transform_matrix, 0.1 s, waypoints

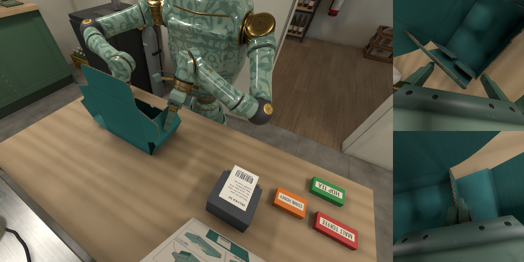R 530 -137 34, 42 -3 -91, -1 -100 3, 3. L 477 99 94, 44 -12 -89, -84 -41 -36, 110. Base. Camera 829 408 550, -58 -33 -74, -52 86 2
right matrix: 0.909 -0.007 0.416 0.530 0.006 -1.000 -0.029 -0.137 0.416 0.029 -0.909 0.034; gripper: 0.003
left matrix: 0.324 -0.838 0.439 0.477 -0.903 -0.412 -0.119 0.099 0.280 -0.358 -0.890 0.094; gripper: 0.110
base: 0.000 0.000 0.000

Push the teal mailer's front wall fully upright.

right matrix: 0.916 0.000 0.402 0.529 0.023 -0.998 -0.052 -0.139 0.401 0.057 -0.914 0.022; gripper: 0.000
left matrix: 0.125 -0.916 0.382 0.490 -0.990 -0.142 -0.017 0.077 0.070 -0.376 -0.924 0.099
